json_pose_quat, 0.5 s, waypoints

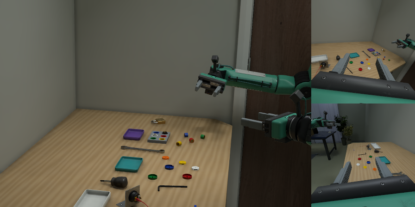R 654 -247 214, 31 95 -10, 94 -28 20, 64. L 573 314 276, 69 -72 -7, -72 -70 1, 70. Camera 852 1678 700, 0 -96 -27, -100 -1 3
{"right": {"position": [0.654, -0.247, 0.214], "rotation": [0.338, -0.555, -0.494, -0.578], "gripper": 0.064}, "left": {"position": [0.573, 0.314, 0.276], "rotation": [0.269, 0.676, -0.283, 0.625], "gripper": 0.070}}

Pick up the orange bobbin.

{"right": {"position": [0.751, -0.131, 0.252], "rotation": [0.227, -0.727, -0.518, -0.389], "gripper": 0.042}, "left": {"position": [0.627, 0.228, 0.316], "rotation": [0.192, 0.693, -0.342, 0.605], "gripper": 0.037}}
